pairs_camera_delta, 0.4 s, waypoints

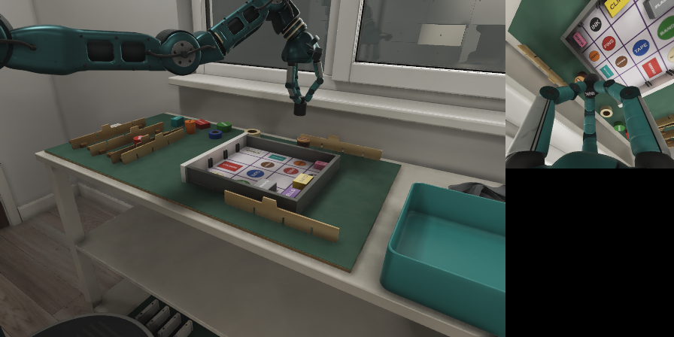R 132 -196 860, 9 88 47, -97 -3 24, 17, tips 0 -15 153, 14 8 152, -16 9 152. Base. Camera 407, 1 -90 -43

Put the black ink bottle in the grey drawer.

position x=+33 y=+126 z=-47 rotation rx=-4.1 ry=+9.0 rz=+2.3 grip=-15 thumb thumb_x=+0 thumb_y=+4 thumb_z=-2 index index_x=-4 index_y=-2 index_z=-2 middle middle_x=+5 middle_y=-5 middle_z=-3 | base forward=+0 left=+0 turn_left=+0.0
